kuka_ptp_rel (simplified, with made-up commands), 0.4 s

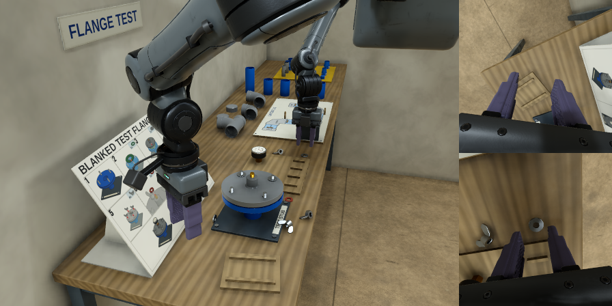R joints 59 66 -122 116 -35 -34 36, 216 -333 56, 0 0 -100, -100 0 0, 35. L joints 96 76 -124 119 -64 -12 4, 336 400 214, 0 0 -100, 81 -58 0, 47. Torso joints 593. Base. Camera 74 893 636, 29 -84 -45, -95 -32 -3

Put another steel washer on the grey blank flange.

R: PTP_REL {A1 -3.68, A2 -3.61, A3 -0.20, A4 -5.56, A5 4.54, A6 0.93, A7 -1.94}
